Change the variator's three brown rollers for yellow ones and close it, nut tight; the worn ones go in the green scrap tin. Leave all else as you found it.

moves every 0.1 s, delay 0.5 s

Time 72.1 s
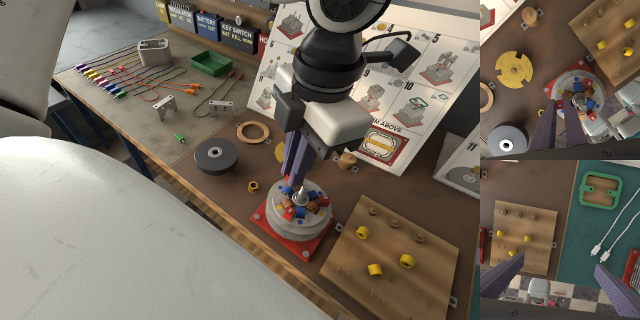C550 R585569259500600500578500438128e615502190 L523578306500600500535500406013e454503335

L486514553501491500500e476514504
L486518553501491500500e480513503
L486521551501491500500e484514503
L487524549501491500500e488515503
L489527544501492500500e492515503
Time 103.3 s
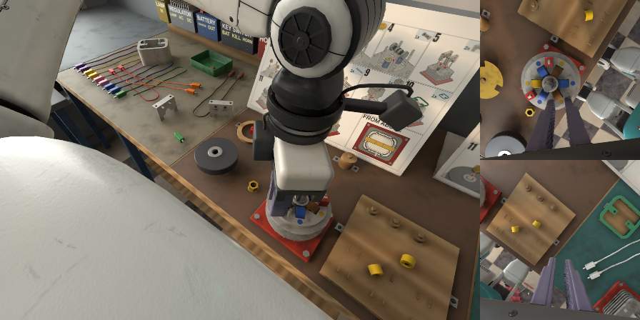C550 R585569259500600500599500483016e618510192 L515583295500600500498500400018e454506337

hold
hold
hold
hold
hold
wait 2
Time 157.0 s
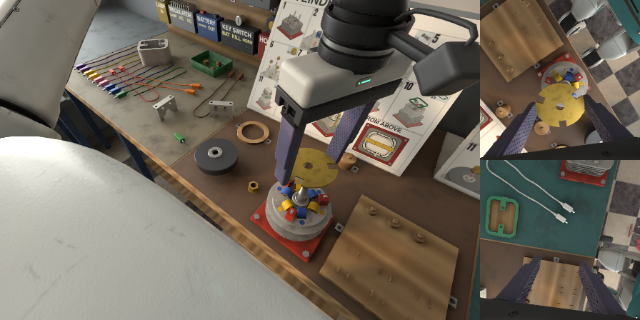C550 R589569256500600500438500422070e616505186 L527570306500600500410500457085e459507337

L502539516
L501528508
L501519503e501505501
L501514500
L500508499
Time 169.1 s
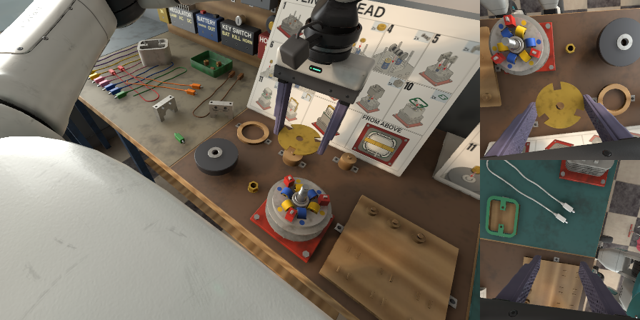C550 R589569256500600500438500422070e616505186 L530576325501600501418500558084e457516340

L498510480
L500510491e504500499
L500508497
L500504500
hold
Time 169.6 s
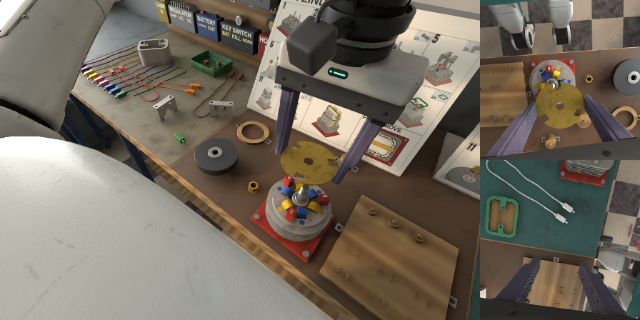C550 R589569256500600500438500422070e616505187 L526569301500600501418500558084e462510338

hold
L500500500
hold
L499501500
L499502500
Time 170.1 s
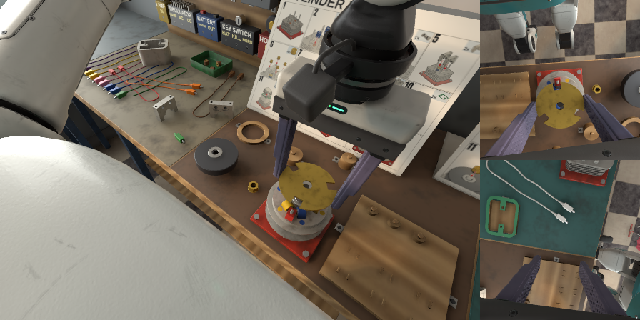C550 R589569256500600500438500422070e616505186 L526573297500600500418500558084e462511338

L500504500
L500505500
L500505500
L500505500
L500506500
L500506500
L500505500
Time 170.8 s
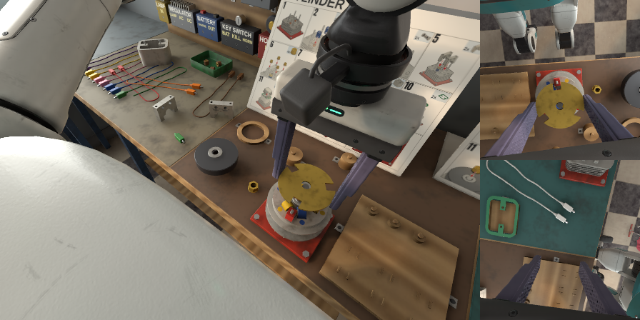C550 R589569256500600500438500422070e616505186 L526574297500600500418500558084e462512338

L500505500
L500505500500501500500
L501505500
L501504500
L501504500
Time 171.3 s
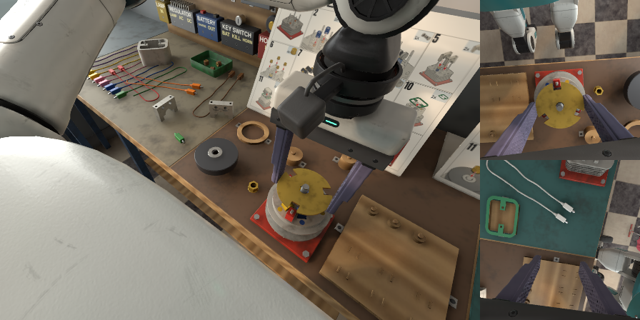C550 R589569256500600500438500422070e616505186 L526578297500600500418500558084e463513338

L501504500
L501505500
L500505500
L500504500
hold
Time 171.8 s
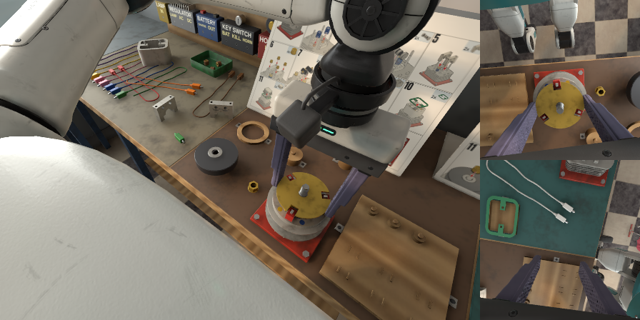C550 R589569256500600500438500422070e616505186 L526580297500600500419500558084e463515339

hold
L500501500500500500516
hold
hold
hold
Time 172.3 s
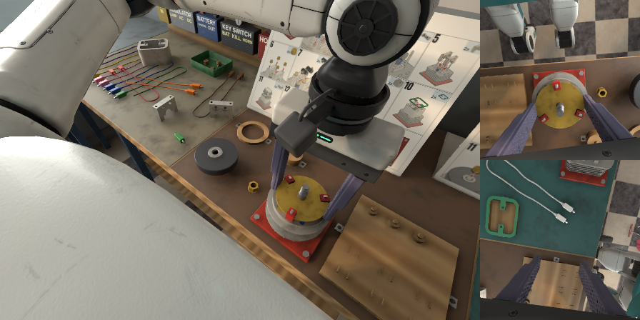C550 R589569256500600500438500422070e616505186 L526583297500600500419500558084e463516339

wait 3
L500497500
L500494500
L500489500
L500484500
L500478500e499487496
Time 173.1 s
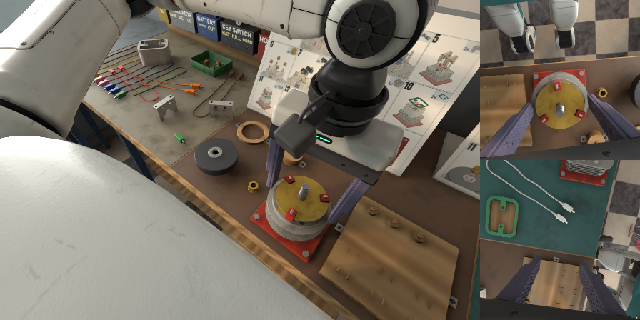C550 R589569256500600500438500422070e616505186 L526583297500600500419500558100e463516339

L497476502e496486496
L487482512e482493500
L473491524
L461500534
L453508541500500501514
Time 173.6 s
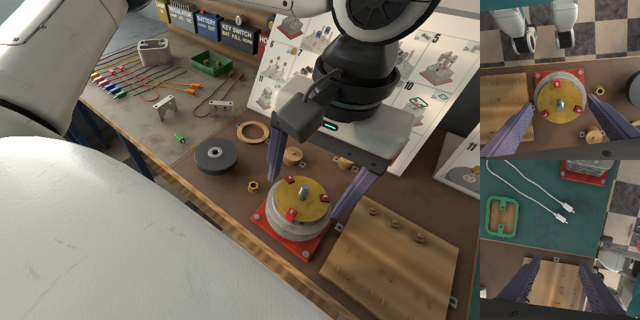C550 R589569256500600500438500422070e616505186 L526576297500600500419500558100e463512338

L450515543e436523498
L451519542e437521491
L456523538
L464526532
L475524522
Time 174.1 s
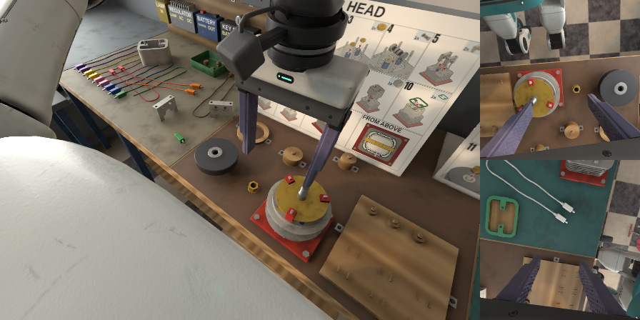C550 R589569256500600500438500422070e616505186 L513571309501600500419501558100e448513339

L485520513
L494515506
L499510502
L500505500
hold
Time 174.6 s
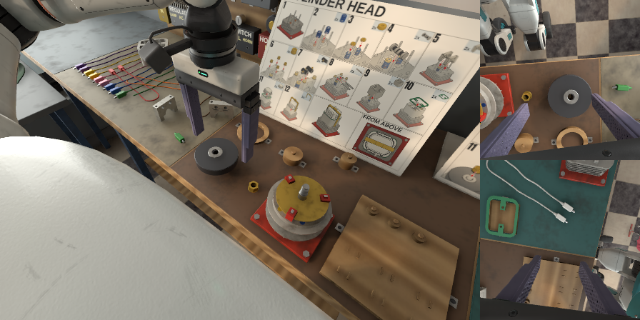C550 R589569256500600500438500422070e616505186 L489584329500600499419501558114e414527334

hold
hold
L501502500
L501505500
L501508500500499500500
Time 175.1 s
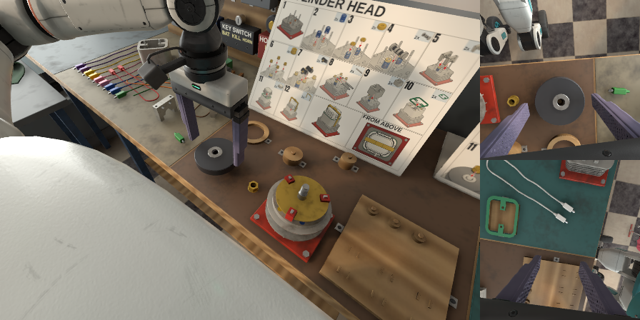C550 R589569256500600500438500422070e616505186 L487589331500600500419500558114e412529333

L500510500
L500511500
L500510500
L500507500
L500504500
hold
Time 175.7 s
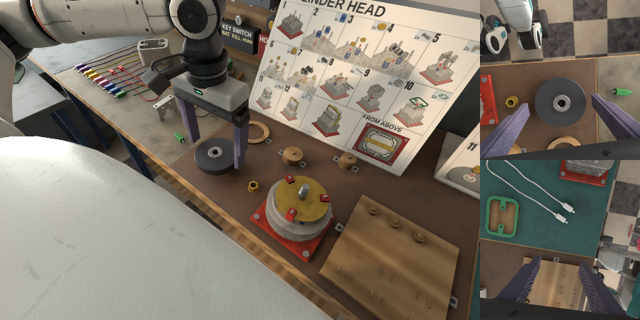C550 R589569256500600500438500422070e616505186 L487592331500600500418500558114e413530333

hold
L500500500500500500476
hold
hold
hold
